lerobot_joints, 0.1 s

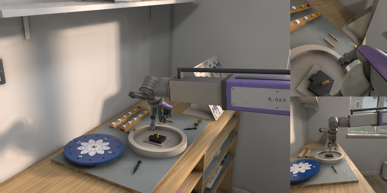R joints 0 83 168 -38 -82 91, 718 -106 109, 0 -1 -100, 8 -100 0, 71, tips 15 5 122, 24 90 123, 7 90 123, -8 32 78, -18 32 70. Torso joints 692. Base. Camera 139 887 650, 51 -79 -34, -84 -55 1
{"j1.pos": -0.4, "j2.pos": 82.7, "j3.pos": 168.1, "j4.pos": -37.6, "j5.pos": -81.7, "j6.pos": 91.2, "grip.pos": 76, "thumb_x.pos": 15.4, "thumb_y.pos": 4.6, "thumb_z.pos": 121.9, "index_x.pos": 23.9, "index_y.pos": 90.1, "index_z.pos": 122.7, "middle_x.pos": 6.6, "middle_y.pos": 90.4, "middle_z.pos": 123.1, "ring_x.pos": -8.3, "ring_y.pos": 31.5, "ring_z.pos": 78.3, "little_x.pos": -18.3, "little_y.pos": 32.0, "little_z.pos": 70.5, "t1.pos": 692.4, "forward.pos": 0.0, "left.pos": 0.0, "turn_left.pos": 0.0}

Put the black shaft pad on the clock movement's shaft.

{"j1.pos": -0.4, "j2.pos": 82.7, "j3.pos": 168.1, "j4.pos": -37.6, "j5.pos": -81.7, "j6.pos": 91.2, "grip.pos": 76, "thumb_x.pos": 14.9, "thumb_y.pos": 1.1, "thumb_z.pos": 122.4, "index_x.pos": 21.4, "index_y.pos": 94.6, "index_z.pos": 121.7, "middle_x.pos": 5.0, "middle_y.pos": 78.4, "middle_z.pos": 120.6, "ring_x.pos": -8.3, "ring_y.pos": 31.4, "ring_z.pos": 77.7, "little_x.pos": -17.4, "little_y.pos": 32.4, "little_z.pos": 70.0, "t1.pos": 692.3, "forward.pos": 0.0, "left.pos": 0.0, "turn_left.pos": 0.0}
